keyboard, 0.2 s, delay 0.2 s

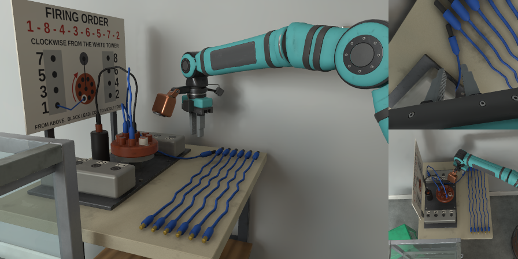R 10 251 1056, 1 100 4, 60 3 -80, 29. Camera 1142, 0 22 97, 100 0 0

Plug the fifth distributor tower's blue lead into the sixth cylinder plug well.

> d3 f6 w1 i1 l3
